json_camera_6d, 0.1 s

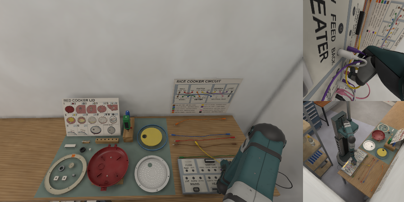R 508 415 870, 84 29 45, -17 -65 74, 0, tips 16 36 107, 18 55 110, 7 45 63. Base. Camera 940, 0 -75 -66
{"arm": {"position": [0.508, 0.415, 0.870], "rotation": [-0.510, 0.699, 0.502, -0.169, -0.653, 0.738], "gripper": 0.000, "thumb": [0.016, 0.036, 0.107], "index": [0.018, 0.055, 0.110], "middle": [0.007, 0.045, 0.063]}, "base": [0.000, 0.000, 0.000]}

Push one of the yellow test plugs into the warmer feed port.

{"arm": {"position": [0.507, 0.418, 0.871], "rotation": [-0.511, 0.699, 0.500, -0.169, -0.652, 0.739], "gripper": 0.000, "thumb": [0.021, 0.058, 0.092], "index": [0.024, 0.033, 0.092], "middle": [0.007, 0.045, 0.063]}, "base": [0.000, 0.000, 0.000]}
